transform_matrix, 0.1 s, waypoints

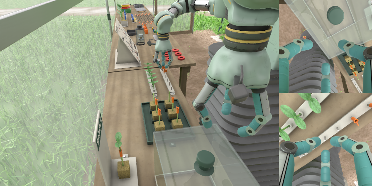R 340 -353 105, 0 0 -100, -94 -35 0, 21, tips 0 -18 146, 16 9 147, -16 9 146. L 346 333 289, 0 0 -100, 100 1 0, 54, tips 0 35 147, 30 -18 147, -31 -17 147. Base. Camera 520 596 539, -3 -84 -54, -99 8 -7
right matrix: 0.350 -0.937 0.003 0.340 -0.937 -0.350 0.005 -0.353 -0.003 -0.005 -1.000 0.105; gripper: 0.021; thumb: 0.000 -0.018 0.146; index: 0.016 0.009 0.147; middle: -0.016 0.009 0.146
left matrix: -0.012 1.000 0.001 0.346 1.000 0.012 0.000 0.333 0.000 0.001 -1.000 0.289; gripper: 0.054; thumb: 0.000 0.035 0.147; index: 0.030 -0.018 0.147; middle: -0.031 -0.017 0.147
base: 0.000 0.000 0.000

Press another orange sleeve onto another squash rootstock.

right matrix: 0.165 -0.986 0.003 0.326 -0.986 -0.165 0.004 -0.406 -0.004 -0.004 -1.000 0.087; index: 0.017 0.010 0.147; middle: -0.017 0.010 0.146
left matrix: -0.005 1.000 -0.003 0.346 1.000 0.005 0.002 0.334 0.002 -0.003 -1.000 0.289; middle: -0.032 -0.018 0.146
